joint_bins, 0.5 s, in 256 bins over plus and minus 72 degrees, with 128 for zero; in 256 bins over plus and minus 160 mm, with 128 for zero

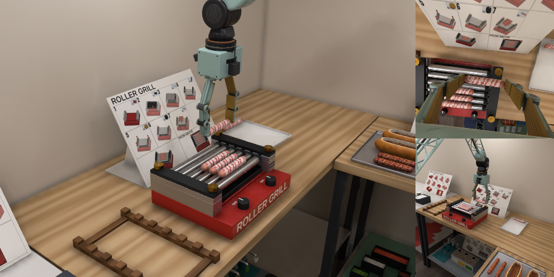R joints -4 44 91 -1 44 5, 884 52 180, 2 -1 -100, -1 -100 1, 123. Torso joints 178. Base. Camera 195 1043 688, 54 -73 -42, -80 -60 1

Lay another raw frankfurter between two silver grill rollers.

117 128 134 128 122 138 174 128 128 128 128
